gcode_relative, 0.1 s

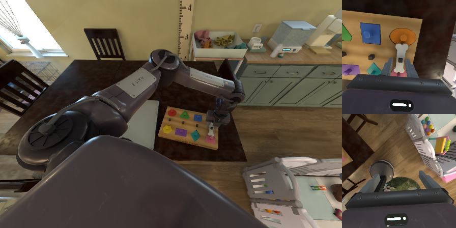R 431 -410 300, 0 0 -100, 0 -100 0, 110. L 523 26 71, 0 0 -100, 36 -93 0, 36. Base. Head 35 55. Camera 116 38 670, 47 33 -82, 57 -82 0

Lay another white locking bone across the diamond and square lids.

T2 G91 G1 X-4.9 Y20.0 Z4.9 A0.0 B-0.1 C3.3 S35.5
